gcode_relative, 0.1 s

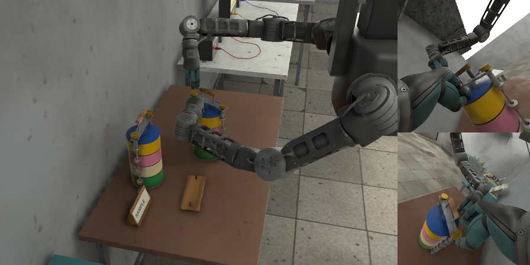R 568 -289 312, 0 0 -100, -12 99 0, 33, tips 15 23 125, 24 71 126, 6 71 126, -10 41 66. L 541 -188 235, -6 -68 -73, 7 73 -68, 0, tips 13 -46 120, 24 -49 125, 6 -54 127, -10 -41 63. Base. Camera 430 1193 1125, 7 -81 -58, -100 -8 -1

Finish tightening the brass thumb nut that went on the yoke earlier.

T1 G91 G1 X0.2 Y-0.3 Z-2.2 A0.0 B0.0 C0.0 S33.3
